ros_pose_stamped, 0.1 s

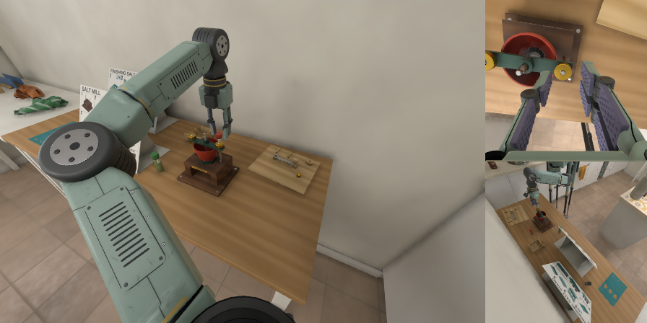R 774 80 221, 3 -1 -100, -31 -95 0, 36. Base. Camera 241 1 535, 76 0 -64, 1 -100 0
pose: {position: {x: 0.7738, y: 0.0795, z: 0.2206}, orientation: {x: 0.987, y: -0.157, z: 0.014, w: 0.002}}
gripper: {position: 0.0365}
base: {forward: 0.0000, left: 0.0000, turn_left: 0.000}

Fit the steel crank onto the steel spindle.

pose: {position: {x: 0.7832, y: 0.0670, z: 0.2389}, orientation: {x: 0.992, y: -0.117, z: 0.052, w: 0.000}}
gripper: {position: 0.0322}
base: {forward: -0.0001, left: 0.0000, turn_left: 0.000}
